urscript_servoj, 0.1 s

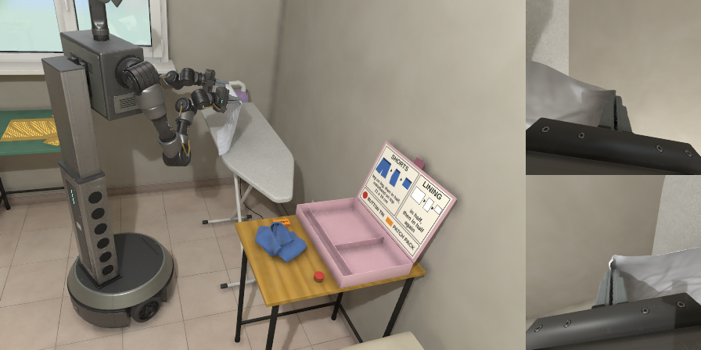R joints 14 8 -30 132 62 -54 -124, 576 -252 361, 98 -13 -17, -17 2 -99, 2. L joints 45 12 -55 96 2 -42 -49, 685 -44 360, 84 -52 -16, 14 -9 99, 2. Torso joints 871. Base. Camera -648 -1543 1049, 64 56 -53, 70 -71 9
servoj([0.2512, 0.1333, -0.5197, 2.2980, 1.0770, -0.9469, -2.1621]) # right
rq_move(250) # right
servoj([0.7833, 0.2046, -0.9605, 1.6773, 0.0265, -0.7362, -0.8498]) # left
rq_move(250) # left
set_torso([0.871])
set_base([0.000, 0.000, 0.0000])

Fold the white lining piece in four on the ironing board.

servoj([0.2780, 0.0765, -0.4859, 2.3218, 1.1267, -0.9755, -2.2836]) # right
rq_move(255) # right
servoj([0.8007, 0.2026, -0.9461, 1.6939, -0.0018, -0.7647, -0.8313]) # left
rq_move(255) # left
set_torso([0.858])
set_base([0.000, 0.000, 0.0002])
